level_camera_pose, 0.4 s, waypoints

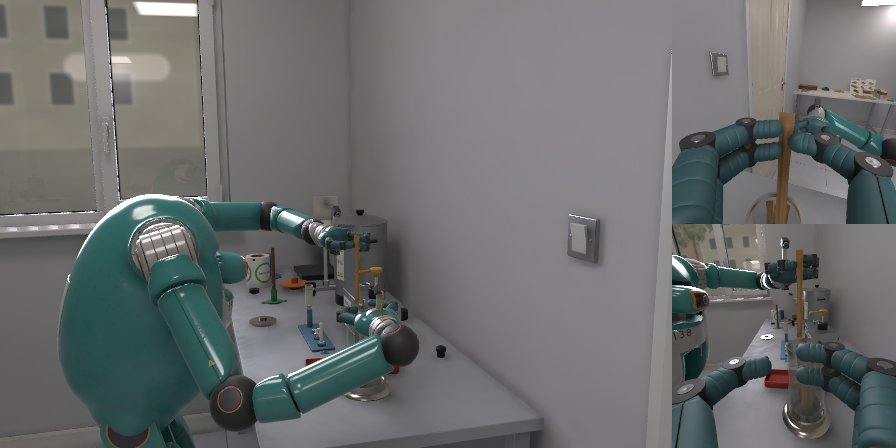R 49 360 1214, -23 -1 97, 97 0 23, 21, tips 0 -20 129, 12 18 131, -12 18 130. L 48 254 1378, 48 0 -88, -88 -1 -48, 5, tips 0 13 130, 12 -9 131, -12 -9 131. Base. Camera 614, 0 15 99, 100 2 0
R512590553477499597597500523021t500500500i500500500m500500500 L512564594548500412412499452005t500500500i500500500m500500500 B500500500

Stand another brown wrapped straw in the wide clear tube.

L511579592548500412412499452000t500495497i500503499m500503499
